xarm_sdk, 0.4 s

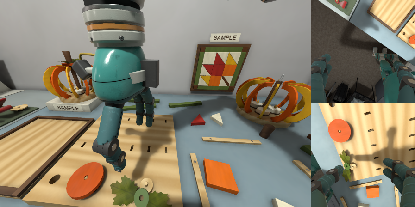R 334 -63 90, 0 -2 -100, 75 -66 1, 82, tips 0 -50 146, 12 49 147, -12 49 147. L 299 370 317, 1 0 -100, 0 -100 0, 126, tips 0 75 145, 12 -74 147, -12 -74 147. Base. Head -25 29. Camera 190 -39 235, 79 -37 -48, -43 -90 0
right.set_servo_cartesian([333.9, -62.9, 89.6, 179.2, 0.5, 48.9])
right.set_gripper_position(551)
right.move_thumb(0.0, -49.8, 145.7)
right.move_index(11.5, 48.8, 146.7)
right.move_middle(-11.5, 49.2, 146.6)
left.set_servo_cartesian([299.0, 370.4, 317.2, 180.0, -0.3, 0.1])
left.set_gripper_position(850)
left.move_thumb(0.0, 75.1, 145.4)
left.move_index(11.5, -74.0, 146.6)
left.move_middle(-11.5, -74.0, 146.6)
base.move(0.0, 0.0, 0.0)
head.move(-25.3, 28.6)

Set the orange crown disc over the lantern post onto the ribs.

right.set_servo_cartesian([341.0, 27.3, 59.3, 179.8, -0.3, 59.5])
right.set_gripper_position(552)
right.move_thumb(0.0, -50.0, 145.6)
right.move_index(11.5, 49.1, 146.7)
right.move_middle(-11.5, 49.2, 147.1)
left.set_servo_cartesian([299.4, 370.8, 316.3, 179.9, -0.3, 0.1])
base.move(0.1, 0.2, 0.0)
